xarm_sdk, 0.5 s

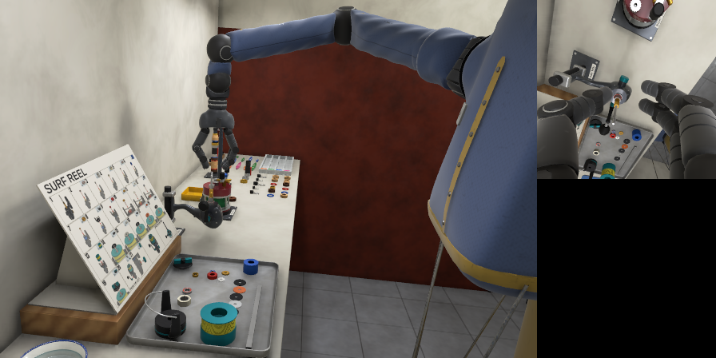R 773 -488 242, 0 0 -100, -91 -42 0, 40, tips 0 -32 177, 15 30 178, -15 30 178. Base. Camera 376 808 578, 16 -95 -27, -98 -18 7
arm.set_servo_cartesian([773.1, -488.0, 242.0, 179.9, 0.3, -64.9])
arm.set_gripper_position(221)
arm.move_thumb(0.0, -32.0, 176.6)
arm.move_index(15.2, 30.3, 178.0)
arm.move_middle(-15.2, 30.1, 178.3)
base.move(0.0, 0.0, 0.0)

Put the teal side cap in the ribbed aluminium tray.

arm.set_servo_cartesian([774.2, -479.5, 170.9, 179.8, 0.3, -64.9])
arm.set_gripper_position(222)
arm.move_thumb(0.0, -32.1, 176.5)
arm.move_index(15.2, 29.6, 178.0)
arm.move_middle(-15.2, 30.2, 178.2)
